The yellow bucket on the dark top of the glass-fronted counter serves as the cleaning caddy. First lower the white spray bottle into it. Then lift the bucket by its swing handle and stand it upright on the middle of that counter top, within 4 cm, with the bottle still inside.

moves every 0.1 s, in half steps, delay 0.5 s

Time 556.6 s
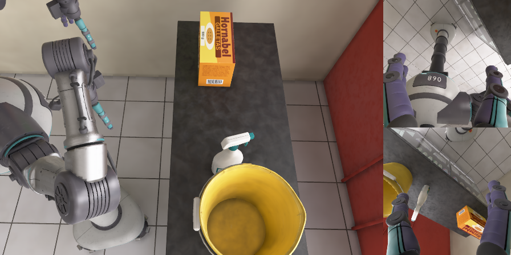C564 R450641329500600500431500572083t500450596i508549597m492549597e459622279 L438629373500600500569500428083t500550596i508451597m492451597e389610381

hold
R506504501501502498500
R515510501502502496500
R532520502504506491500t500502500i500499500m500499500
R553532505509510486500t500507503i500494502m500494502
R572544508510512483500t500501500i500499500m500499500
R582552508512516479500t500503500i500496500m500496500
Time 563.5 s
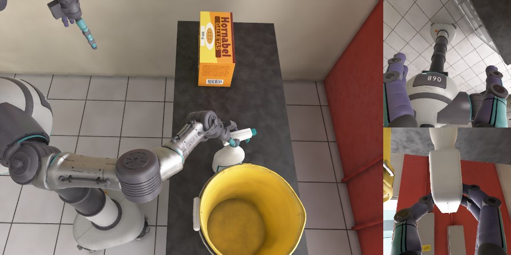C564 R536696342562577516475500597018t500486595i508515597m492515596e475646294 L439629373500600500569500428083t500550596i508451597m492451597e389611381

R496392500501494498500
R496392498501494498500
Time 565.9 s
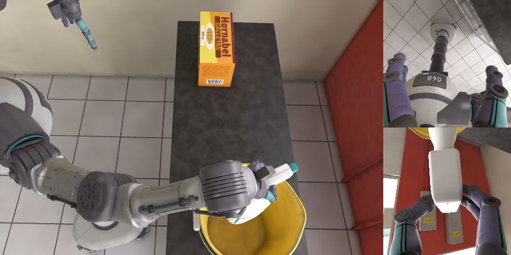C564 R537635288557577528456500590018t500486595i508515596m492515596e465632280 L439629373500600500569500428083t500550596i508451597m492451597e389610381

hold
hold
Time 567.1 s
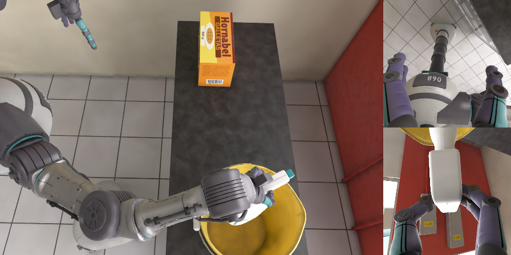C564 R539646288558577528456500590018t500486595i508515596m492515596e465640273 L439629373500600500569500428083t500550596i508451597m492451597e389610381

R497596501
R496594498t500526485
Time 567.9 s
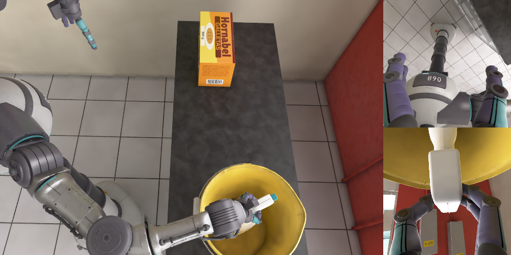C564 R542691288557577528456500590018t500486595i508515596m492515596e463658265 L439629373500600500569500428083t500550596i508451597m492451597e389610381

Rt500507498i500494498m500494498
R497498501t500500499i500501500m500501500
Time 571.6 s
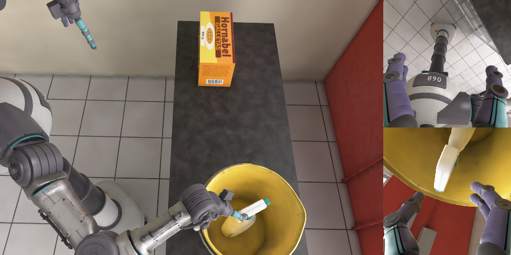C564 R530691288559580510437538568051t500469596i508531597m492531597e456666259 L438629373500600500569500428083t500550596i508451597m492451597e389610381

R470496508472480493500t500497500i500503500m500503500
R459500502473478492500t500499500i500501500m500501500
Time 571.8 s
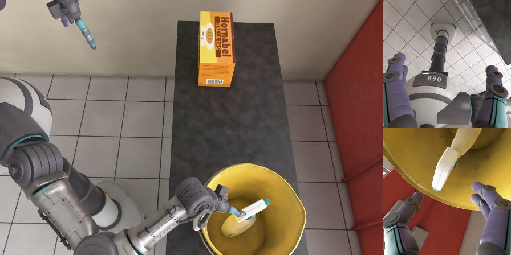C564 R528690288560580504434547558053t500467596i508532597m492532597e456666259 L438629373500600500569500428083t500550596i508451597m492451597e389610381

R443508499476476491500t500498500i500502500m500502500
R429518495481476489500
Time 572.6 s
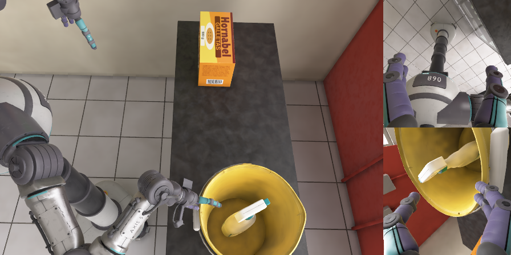C564 R510691289570571495430570513061t500463596i508536597m492536597e445673253 L438629373500600500569500428083t500550596i508451597m492451597e389610381

hold
R500502500
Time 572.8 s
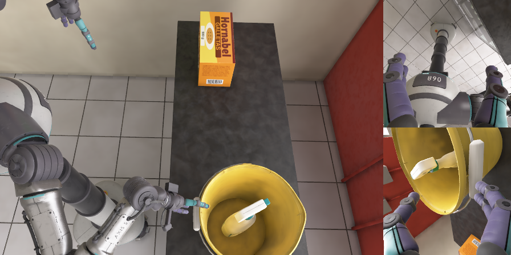C564 R504695288573568497432573504061t500463596i508536597m492536597e437676250 L438629373500600500569500428083t500550596i508451597m492451597e389610381

hold
hold
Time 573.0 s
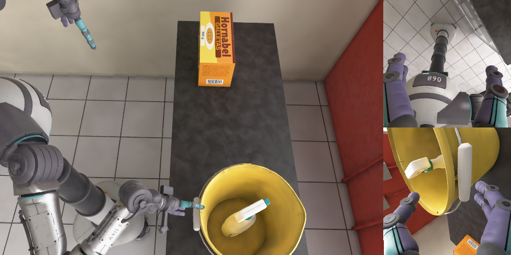C564 R502699288574567498433574502061t500463596i508536597m492536597e433678249 L438629373500600500569500428083t500550596i508451597m492451597e389610381

R506506501
R514514498e510508507
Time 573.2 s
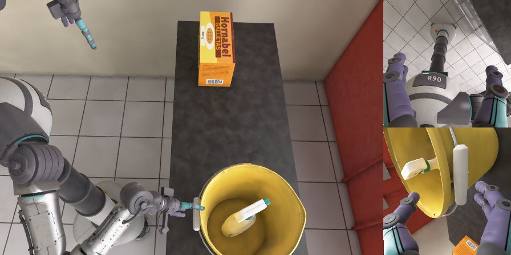C564 R503701288574567498433574502061t500463596i508536597m492536597e432678249 L438629373500600500569500428083t500550596i508451597m492451597e389610381

R523524498
R528528498
R528526498
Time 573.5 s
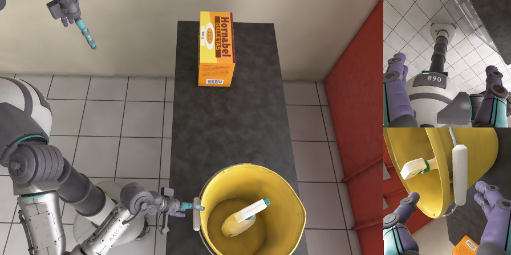C564 R503701288574567498433574502061t500463596i508536597m492536597e432678249 L438629373500600500569500428083t500550596i508451597m492451597e389610381

R523520498t500501500i500499500m500499500
R513506500
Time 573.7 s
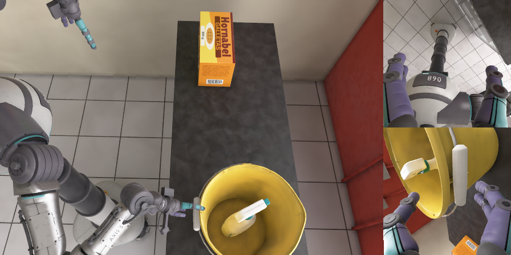C564 R503702288574567498433574502061t500463596i508536597m492536597e432678250 L438629373500600500569500428083t500550596i508451597m492451597e389610381

R504490500t500503500
R498476499t500502500
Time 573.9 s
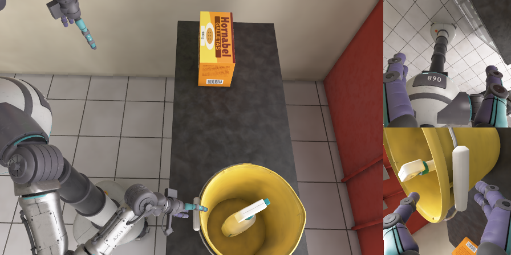C564 R506704288574567498433574502062t500463596i508536597m492536597e434679250 L438629373500600500569500428083t500550596i508451597m492451597e389611381

R496470500t500507500i500496500m500496500
R496466500t500513500i500490500m500490500
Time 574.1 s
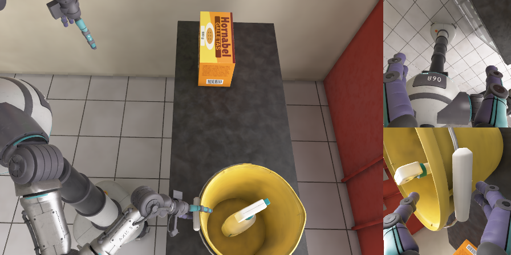C564 R509707288574567498433574501062t500463596i508536597m492536597e436679251 L438629373500600500569500428083t500550596i508451597m492451597e389611381

R497464501t500513499i500489500m500489500
R499466502t500516498i500487500m500487500
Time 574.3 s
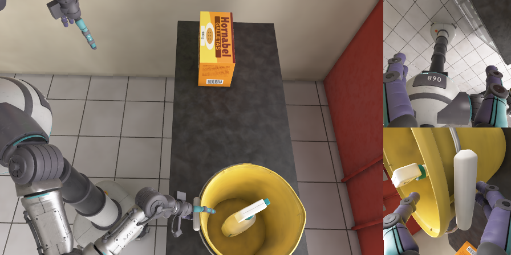C564 R511708288574567498433574501060t500464596i508536597m492535597e437679251 L438629373500600500569500428083t500550596i508451597m492451597e389611381

R502468501t500509499i500492500m500492500
R504472500t500495501i500499500m500499500e507500503
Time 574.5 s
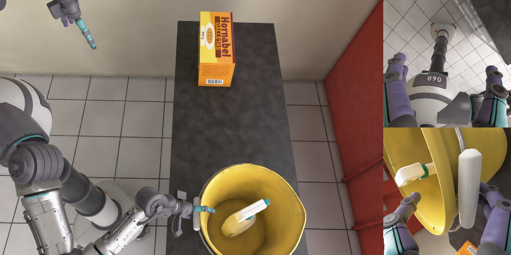C564 R511706287574567498433574502059t500465596i508535597m492535597e437678251 L438629373500600500569500428083t500550596i508451597m492451597e389611381

R507474499t500494501i500500499m500500499
R509474500t500494501
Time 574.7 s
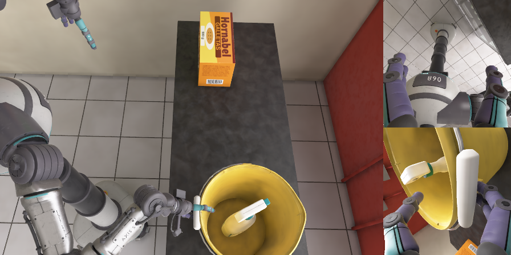C564 R510702287574567498433574502052t500470596i508533597m492533597e437677251 L438629373500600500569500428083t500550596i508451597m492451597e389611381

R507476499t500501500i500498500m500497500
R507478499t500503500i500498500m500498500
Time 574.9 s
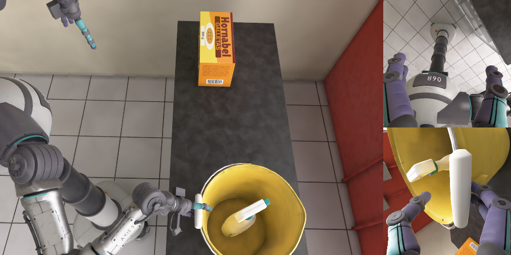C564 R510699288574567498433574502037t500478595i508526597m492526597e438676251 L438629373500600500569500428083t500550596i508451597m492451597e389611381

R507478499t500509498i500494499m500494499
R509478500t500515496i500489498m500489498
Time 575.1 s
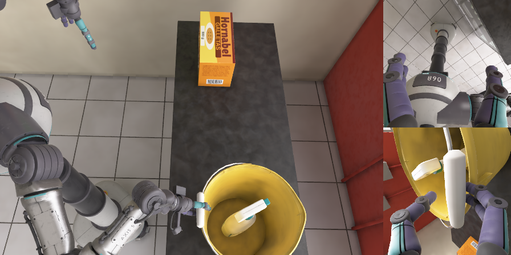C564 R511696288574567498433574501030t500482595i508523597m492523597e438676251 L438629373500600500569500428083t500550596i508451597m492451597e389610381

R511482501i500489498m500489498
R511482501t500513495i500489497m500489497
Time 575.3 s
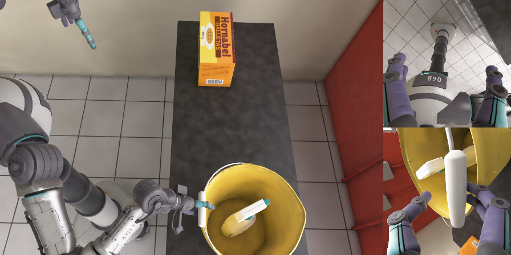C564 R512693288574567498433574502036t500477596i508524597m492524597e440675251 L438629373500600500569500428083t500550596i508451597m492451597e389610381

R512482499t500510495i500491497m500490497
R513482500m500491497
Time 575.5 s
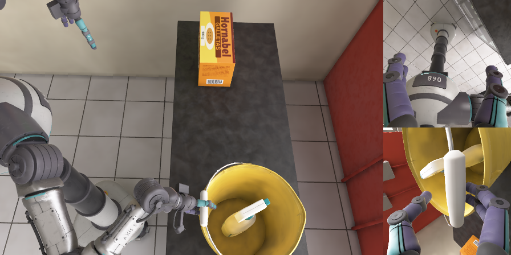C564 R512691287574567498433574502034t500478596i508524597m492523597e441675251 L438629373500600500569500428083t500550596i508451597m492451597e389610381

R515480501t500515493i500486496m500486496
R524476500
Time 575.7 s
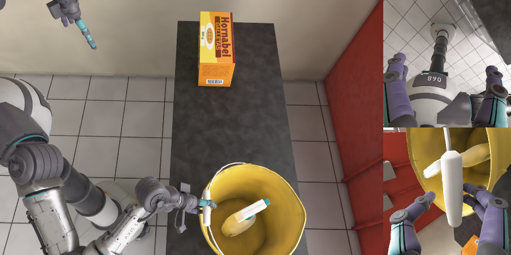C564 R513688287574567498433574502025t500484595i508520596m492520596e442674252 L438629373500600500569500428083t500550596i508451597m492451597e389610381

R534472499i500487497
R543470498t500517492m500488497
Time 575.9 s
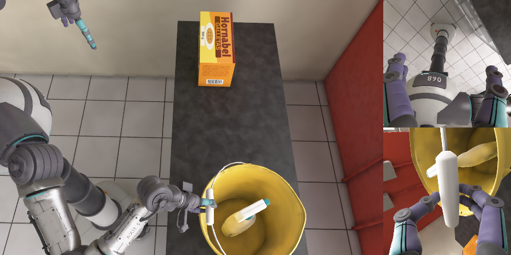C564 R515686287574567498433574501017t500488594i508516595m492516596e443673252 L438629373500600500569500428083t500550596i508451597m492451597e389610381

R550468497
R555470497i500487496m500487496
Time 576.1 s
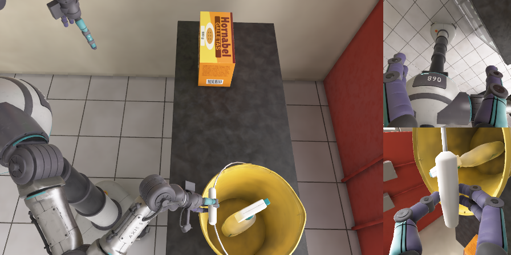C564 R516685287574567498433574502016t500489594i508516595m492516595e445672253 L438629373500600500569500428083t500550596i508451597m492451597e389610381

R556474498t500515492i500485495m500485495
R556478498t500512494i500484494m500484494
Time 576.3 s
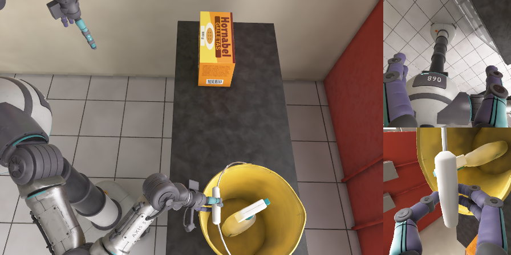C564 R519682287574567498433574502015t500488594i508514595m492514595e447670253 L438629373500600500569500428083t500550596i508451597m492451597e389610381

R554482499i500484493m500484493
R542486500i500485494m500484494
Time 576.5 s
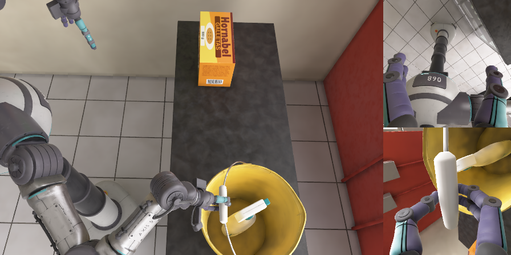C564 R523679287574567498433574502014t500489594i508514595m492514595e450668255 L438629373500600500569500428083t500550596i508451597m492451597e389610381

R529484500t500508496
R513480500t500507497
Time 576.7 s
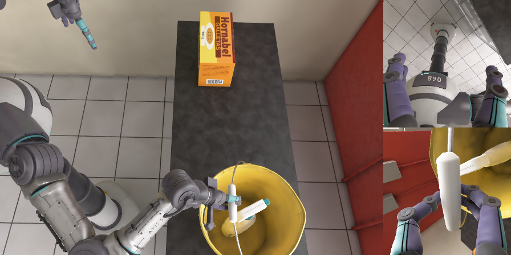C564 R530676287574567498433574502010t500493593i508514596m492514596e454665257 L439629373500600500569500428083t500550596i508451597m492451597e389610381

R500474500
R495466502
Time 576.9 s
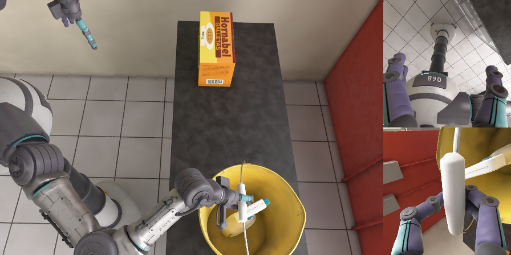C564 R536674287574567498433574502004t500497592i508512596m492512596e458661260 L439629373500600500569500428083t500550596i508451597m492451597e389610381

R495458502i500487494m500486493
R495462502t500505497
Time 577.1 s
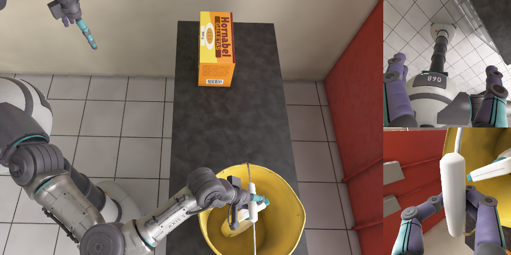C564 R542674287574567498433574502000t500498591i508510595m492510595e461658263 L439629373500600500569500428083t500550596i508451597m492451597e389610381

R495472502m500485493
R495482502
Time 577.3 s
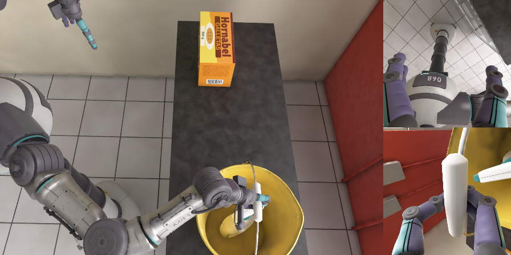C564 R544673287574567498433574502000t500499591i508509595m492509595e462657265 L439629373500600500569500428083t500550596i508451597m492451597e389610381

hold
hold
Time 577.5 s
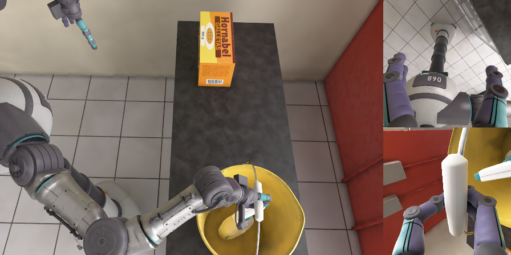C564 R544670287574567498433574502000t500500592i508509595m492510596e463656265 L439629373500600500569500428083t500550596i508451597m492451597e389610381

Ri500487494
R495494502
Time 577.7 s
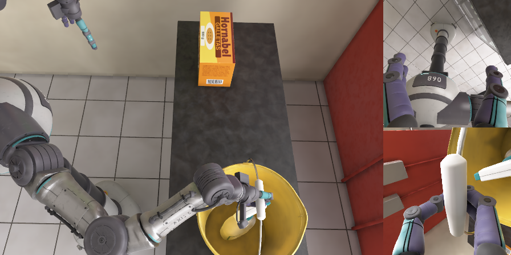C564 R544666287574567498433575501000t500499592i508509595m492509595e463655266 L439629373500600500569500428083t500550596i508451597m492451597e389610381

R495492506
R495490511500498500500
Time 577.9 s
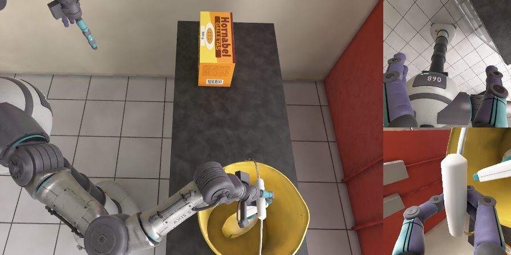C564 R544665287574567498433574502000t500499592i508509595m492509595e463655266 L439629373500600500569500428083t500550596i508451597m492451597e389610381

R496488522500496500500
R495484533499496502500
